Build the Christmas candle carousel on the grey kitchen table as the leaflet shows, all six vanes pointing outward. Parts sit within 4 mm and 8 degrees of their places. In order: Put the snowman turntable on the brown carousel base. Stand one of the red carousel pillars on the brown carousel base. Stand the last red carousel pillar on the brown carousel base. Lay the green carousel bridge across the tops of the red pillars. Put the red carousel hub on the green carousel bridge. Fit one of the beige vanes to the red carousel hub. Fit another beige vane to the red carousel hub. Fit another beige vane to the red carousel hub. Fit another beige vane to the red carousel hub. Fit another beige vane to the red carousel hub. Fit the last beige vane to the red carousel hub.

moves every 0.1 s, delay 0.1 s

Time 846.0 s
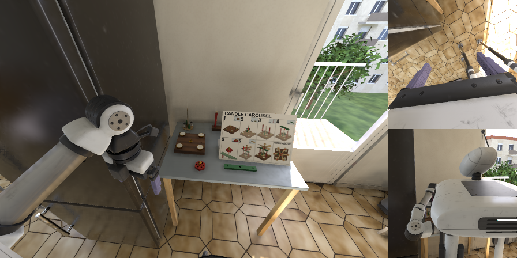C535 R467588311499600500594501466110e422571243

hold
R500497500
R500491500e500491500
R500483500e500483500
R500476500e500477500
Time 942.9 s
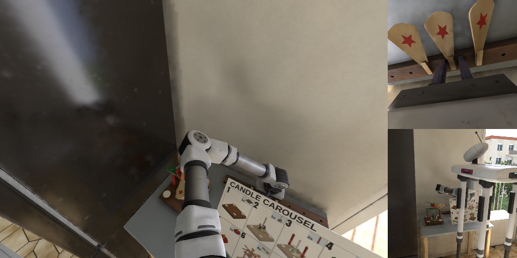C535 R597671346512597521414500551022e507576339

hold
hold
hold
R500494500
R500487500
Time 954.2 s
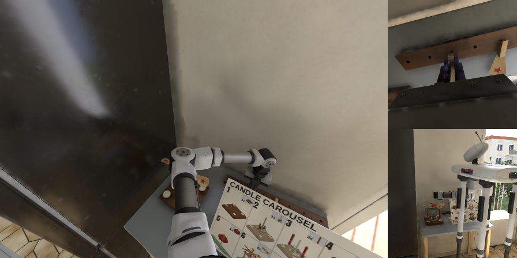C535 R584665354500600500586500449011e495593336

R484459523500478500500
R476454521500466500500
R470455515500458500500
R466459509499454501500
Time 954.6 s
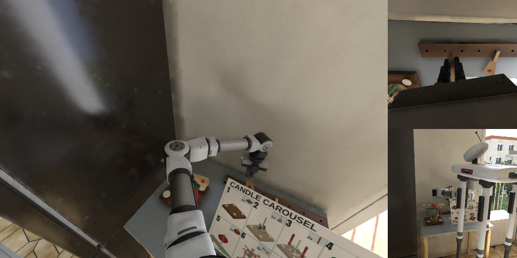C535 R577648363500600500597500477011e490584336

R463462504499453501500
R460464501500452501500e466486487
R458467498500452500500e464487484
R456470495499452500500
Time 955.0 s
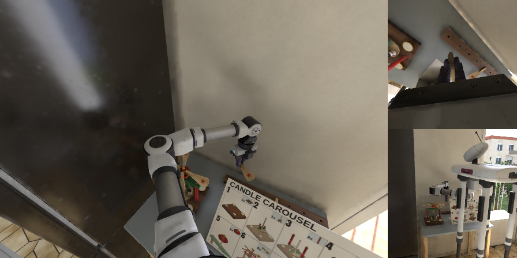C535 R561631366500600500589500546011e476576332

R454473493499452501500
R453476492499452501500
R452480491500452500500
R450483490500453500500
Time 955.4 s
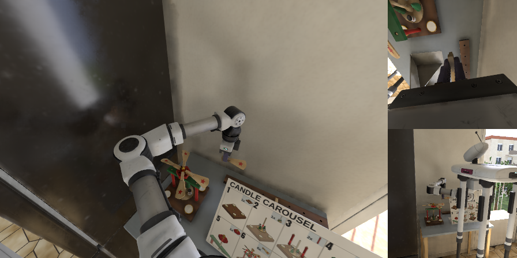C535 R542619363500600500537500593011e460569322

R447487490499454501500
R445491489499457501500
R447497490500469500500
R452503491500481500500
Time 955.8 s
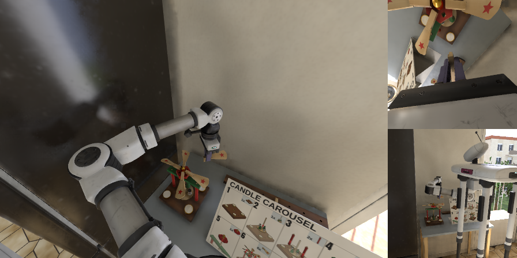C535 R519613359500600500470500595011e444564307

R465510494499491500500
R478515496
R489516498
R496515500
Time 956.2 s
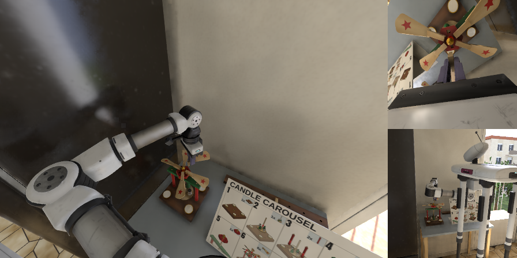C535 R503616356501600500453500588011e435566295

R500509500
hold
R500500500
hold
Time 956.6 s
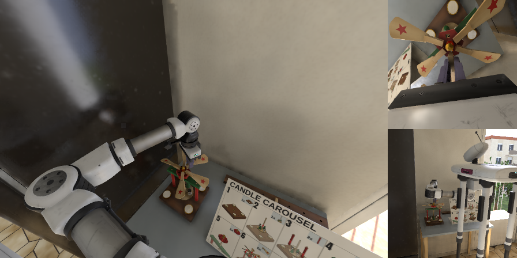C535 R502620356500600500454500589011e435568294

hold
R500501500
R500502501500501500500
R500504501
R500505500
R500505500
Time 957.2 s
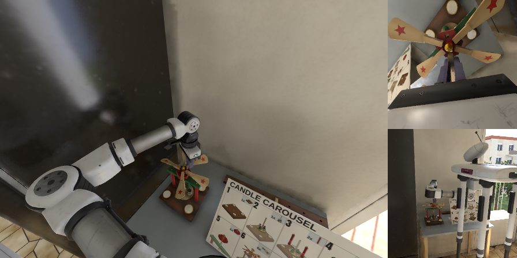C535 R502621356500600500454500589011e435569295

R500505500
R501506500
R501506500
R500506500e500507501
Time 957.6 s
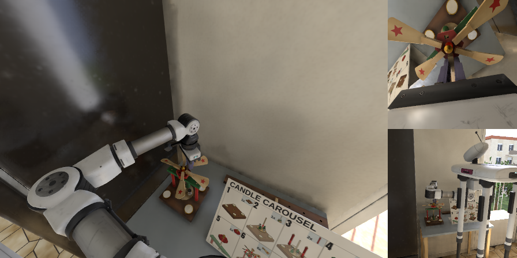C535 R502624356500600500454500589011e435570295

R500506500
R500504500
hold
hold
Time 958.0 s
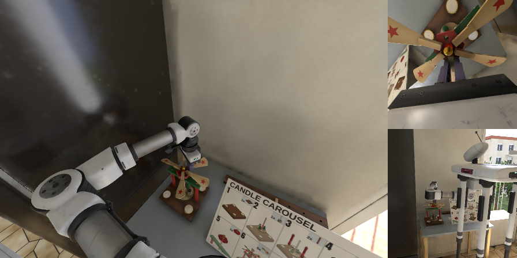C535 R502626356500600500454500589011e434572295

R500500500500500500514
R500500500500500500510
hold
hold
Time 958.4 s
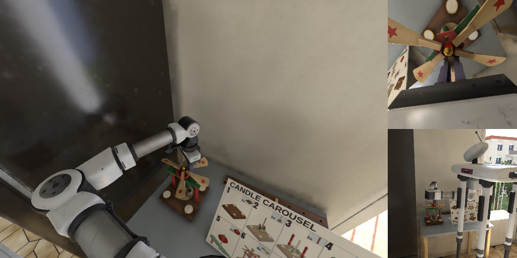C535 R502626356500600500454500589013e434572295

hold
hold
hold
hold
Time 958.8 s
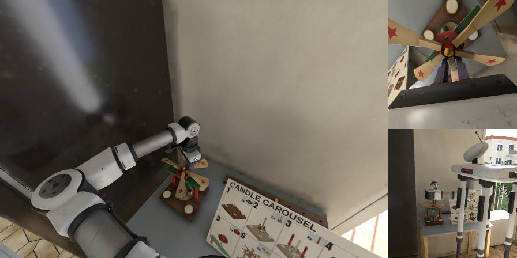C535 R502626356500600500454500589021e434572295

hold
hold
R500488500
R501477500500500500511
R509476501
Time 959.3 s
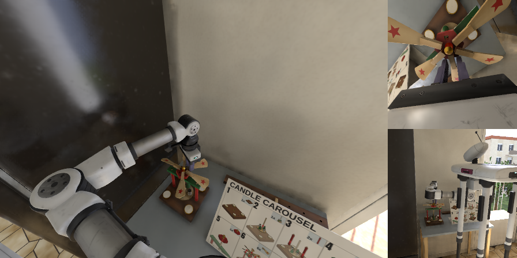C535 R502623356500600500454500589021e434572295

R520482503
R536483503501499500500
R548482502501497499500
R559483498501494497500
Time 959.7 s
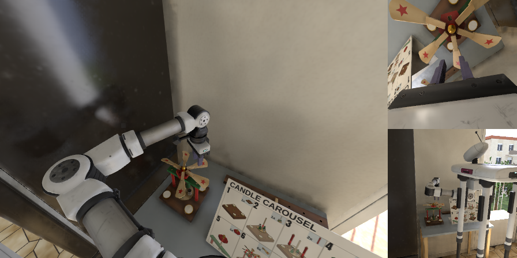C535 R514614357500600501453500588032e439566300

R566486494502491496500
R568492490503489496500
R568498486503488496500
R567506483503487496500
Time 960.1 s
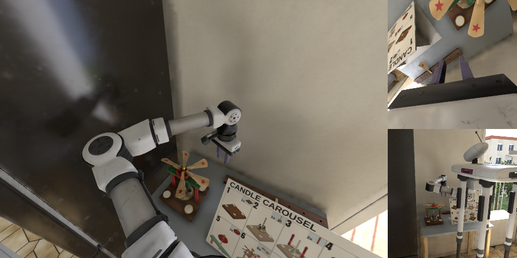C535 R542609354505600504441500581032e453560314

R566513482503487496500
R563521482503487496500e546504527
R561527483504487496500
R559533484504487496500
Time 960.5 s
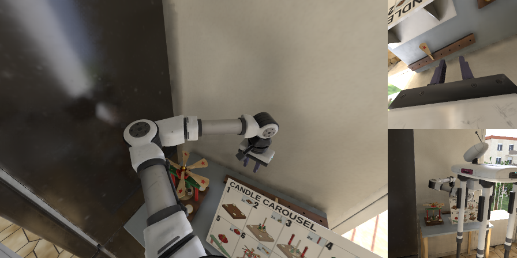C535 R570616346509599510427500568032e471558327

R556537485504488497500
R553541488504489497500
R550544491504491497500
R544543494503494498500
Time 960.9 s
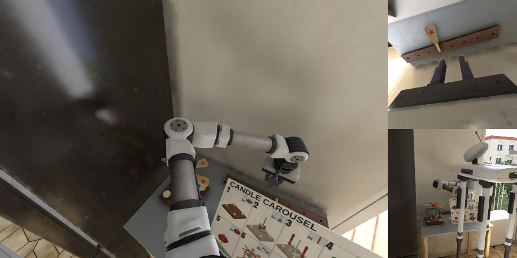C535 R594632340511598518416500555032e494562336

R536539496502497499500
R526532499
R518526500501500499500
R509521501
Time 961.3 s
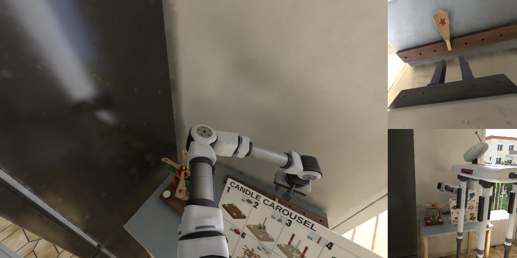C535 R608647338511597520414500551032e512570339

R503517501
R499509501
R499503500
hold
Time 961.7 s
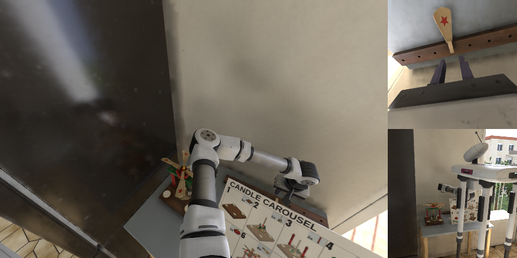C535 R610653338512597521414500551032e515574339

hold
hold
R500515500
R500529500
R501533500
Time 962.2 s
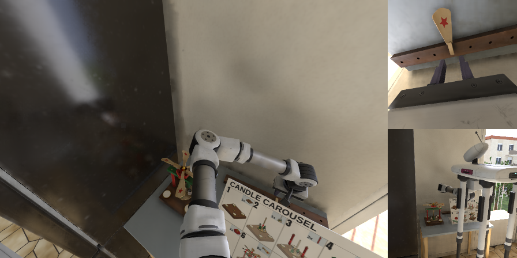C535 R610657338512597521414500551032e515576339

R500527500
R500520499
R500515500
R500511500
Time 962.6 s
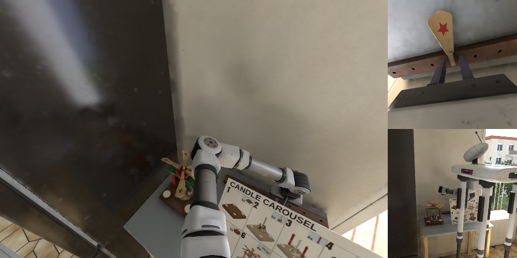C535 R610668338512597521414500551032e516582339

R500508500500500500468
R500504500
hold
hold
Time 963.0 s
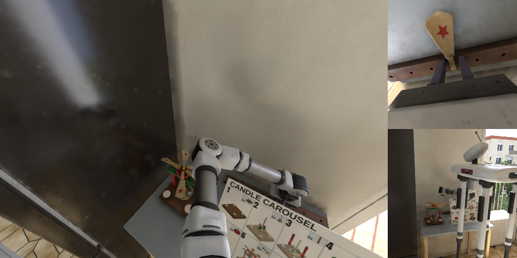C535 R610671338512597521414500551032e517584339

hold
hold
hold
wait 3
R500494500
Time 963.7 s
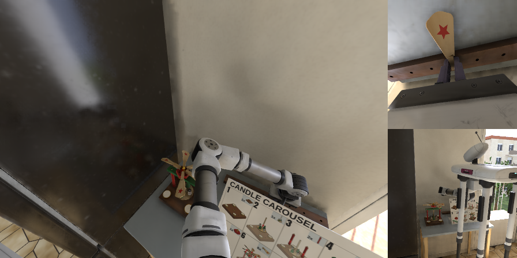C535 R610671338512597521414500551011e517585339

R500487500
R500480500
R499473501
R499461501
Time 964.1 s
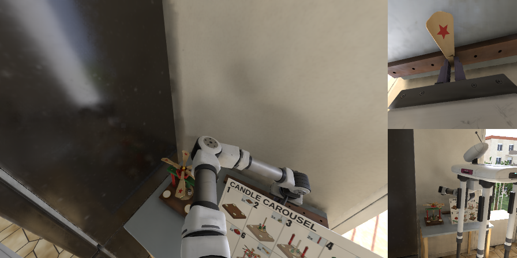C535 R610666338512597521414500551011e516582339

R498450502500502500500
R495442504500503500500
R491437505500504500500
R486436507500506500500
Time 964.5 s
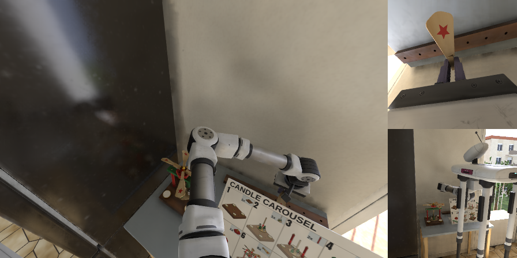C535 R608645339513597521415500553011e512571339

R481438510500508500500
R474442513500509500500
R466446514499509501500e461481490
R457454515499508501500e455488488
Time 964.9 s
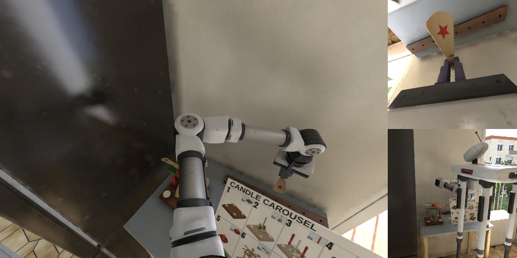C535 R600618343516597520422500562011e500557336

R449463514500508500500e449492484
R442473512500509500500e443499480
R437482508500509500500e441505476
R435491504500508500500e441511472
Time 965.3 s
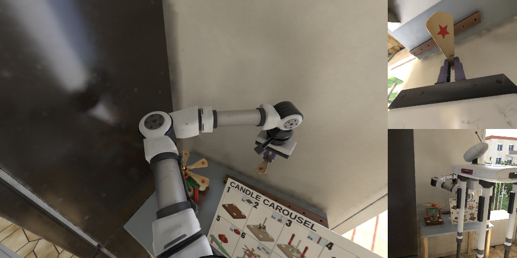C535 R579601349518597517430500572011e478554329

R434497500500508501500
R434501496499508501500
R434503493499509500500
R434506492500509500500
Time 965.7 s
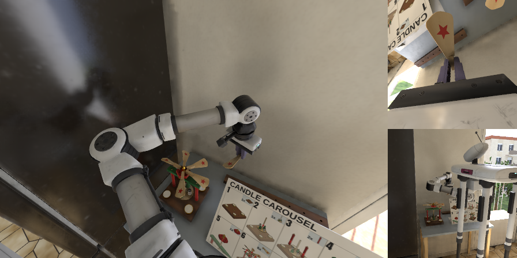C535 R551599349519597515440500580011e453559315

R434509491500508500500
R434510492499507500500
R435512494499507500500
R436515497500505501500
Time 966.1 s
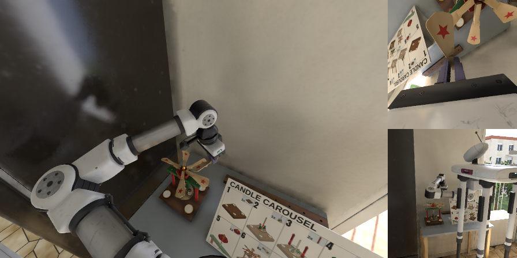C535 R522602345522597513450500587011e434570294

R438517500500503501500
R446518505
R456520508
R469521508
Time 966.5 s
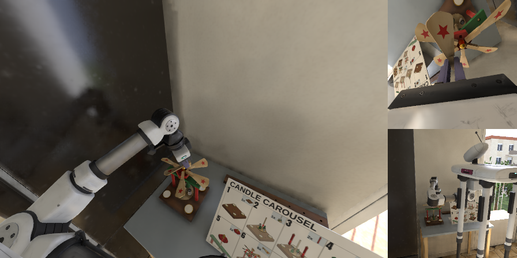C535 R496608346522597511455500589011e425580275

R481520506500500500500
R491517504
R497515502
R500509500
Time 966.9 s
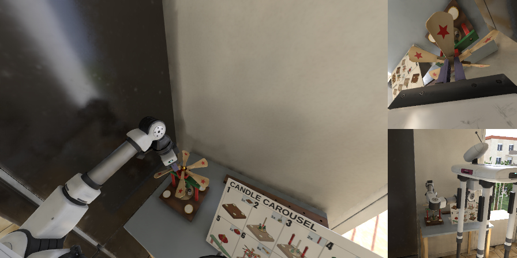C535 R487616348522597511455500589011e424586270

hold
hold
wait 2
R501501500
R501502501
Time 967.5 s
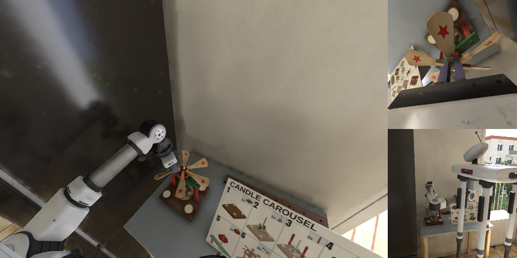C535 R487619348522597511455500589011e424587269

R501504501
R500505500
R500506500
R500506500
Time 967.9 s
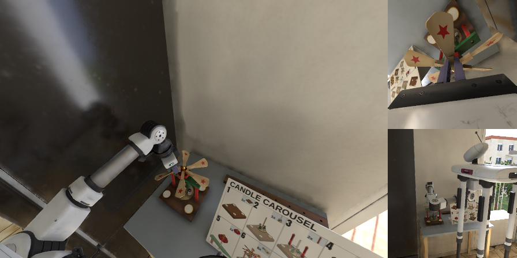C535 R487620348522597511455500589011e424588269

R500506500
R500505500
R500505500
R500506500e501507500
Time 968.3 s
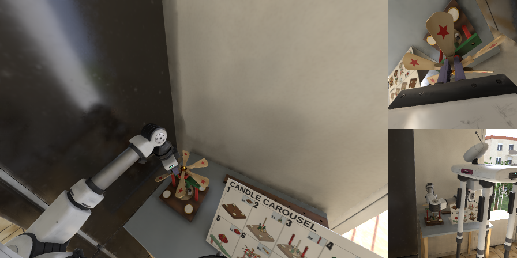C535 R487623348522597511455500589011e424589269

R500506500
R500504500
hold
hold
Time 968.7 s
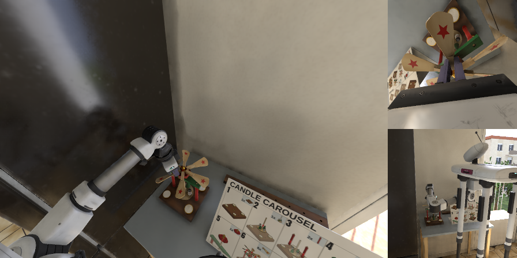C535 R487625348522597511455500589011e425591269

R500500500500500500514
R500500500500500500510
hold
hold
hold
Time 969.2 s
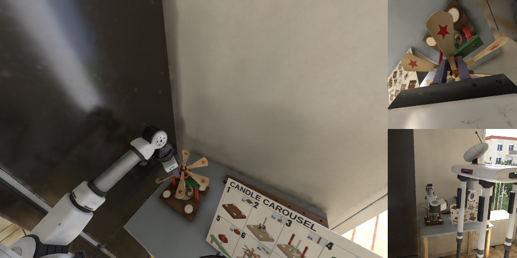C535 R487625348522597511455500589025e425591269

R500490500
R500476500500500500539
R500462500
R500453500
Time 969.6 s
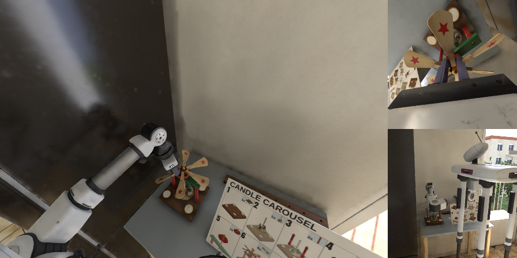C535 R487620348522597511455500589021e424589269

R500454500
R500460500
R500470500
R500480500
